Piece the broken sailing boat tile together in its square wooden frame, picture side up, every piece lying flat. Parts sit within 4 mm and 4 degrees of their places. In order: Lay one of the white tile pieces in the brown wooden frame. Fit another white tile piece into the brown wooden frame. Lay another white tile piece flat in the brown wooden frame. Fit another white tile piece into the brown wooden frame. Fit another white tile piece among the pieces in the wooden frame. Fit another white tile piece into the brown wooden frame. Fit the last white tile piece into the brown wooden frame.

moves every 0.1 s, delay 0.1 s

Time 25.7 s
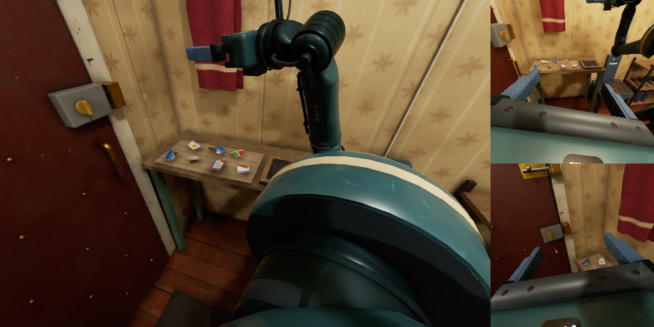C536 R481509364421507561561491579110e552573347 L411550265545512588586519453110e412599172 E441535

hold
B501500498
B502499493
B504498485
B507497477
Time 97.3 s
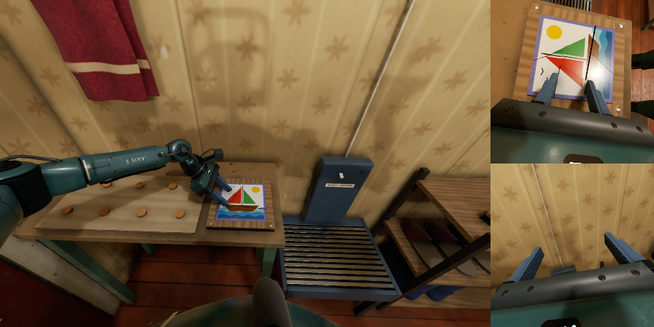C540 R614507304521507597597491479110e628572233 L484622353559581494488501401053e402560304 E506540

hold
hold
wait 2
L500494500
L499487500500499500500
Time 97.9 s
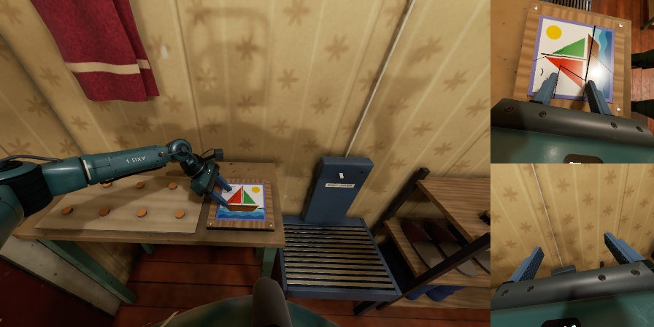C540 R614507304521507597597491479110e628572233 L484622353559581493488500401053e402560304 E506540

L498474500500495500500
L495464499500489500500
L486460495500480500500
L477462490500474500500
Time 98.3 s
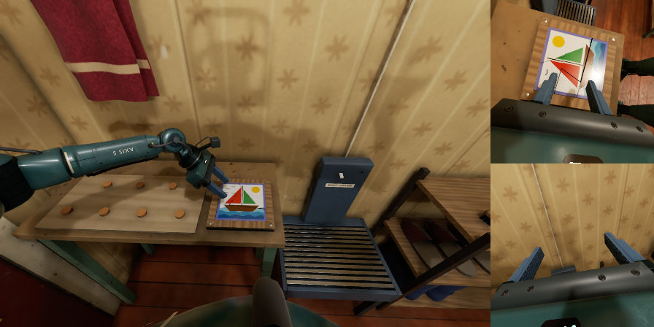C540 R614507304521507597597491479110e628572233 L483610352559581501500501400053e398555302 E506540

L468468484500475500500e462476467
L463475480500480500500e464481462
L462483478499487500500e468487461
L465488480499493500500
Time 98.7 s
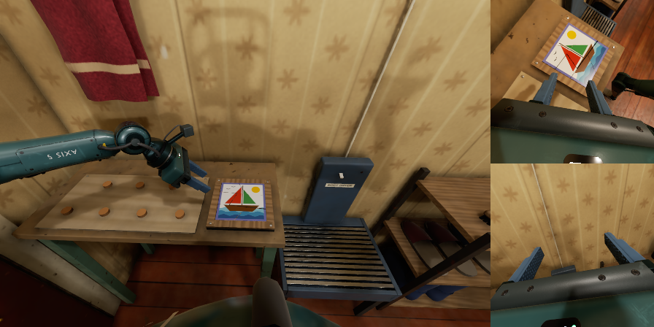C540 R614507304521507597597491479110e628572233 L469597345556580521533502406053e382545288 E506540

L475493485
L485496491500499500500
L493499496
hold
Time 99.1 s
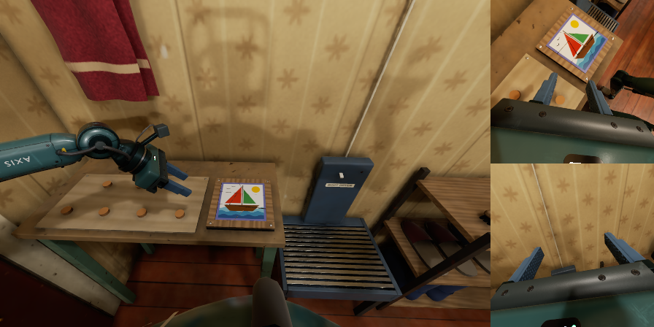C540 R614507304521507597597491479110e628572233 L459594339555580523538501407053e374543276 E506540

hold
hold
hold
hold
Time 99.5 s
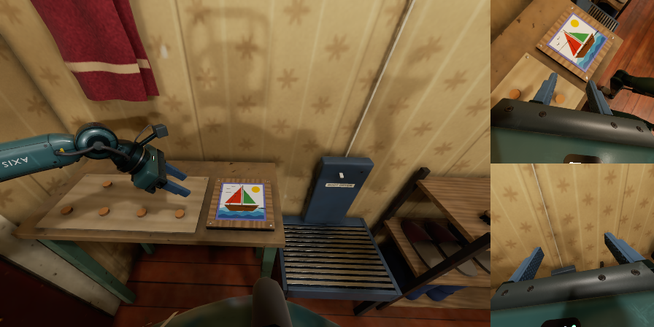C540 R614507304521507597597491479110e628572233 L459594339555580523537501407053e374543276 E506540

hold
hold
hold
hold
